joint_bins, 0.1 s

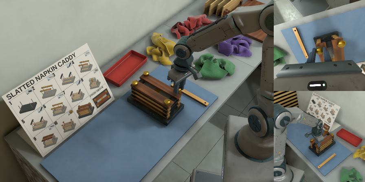R joints 56 11 35 127 -9 43 -160, 397 -150 150, 1 0 -100, 58 81 1, 24. Torso joints 502. Base. Camera 350 760 1091, 17 -66 -73, -97 -24 0

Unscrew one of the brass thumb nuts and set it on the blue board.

125 125 127 125 132 134 141 0 128 128 128 128
